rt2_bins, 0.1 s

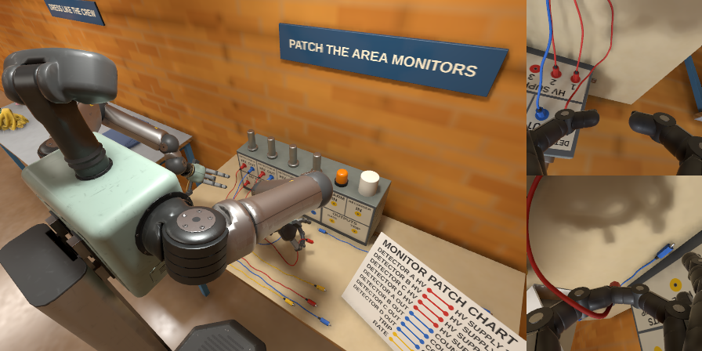R 510 -199 96, 39 -44 -81, 84 53 12, 0, tips 0 -10 129, 23 75 146, 0 2 131, -23 75 146. L 487 282 212, 56 12 -82, -27 96 -5, 27, tips 0 23 129, 23 -100 131, 0 -22 130, -23 -103 129. Base. Camera -71 -537 1071, 55 49 -68, 59 -80 -9

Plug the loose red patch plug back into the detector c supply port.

0 128 121 121 128 127 117 255 128 130 126 128 128 128 128 126 126 128 128 128 128 128 128 128 128 128 200 128 128 128 128 128 128 128 128 128 128 128 128 128 128 128
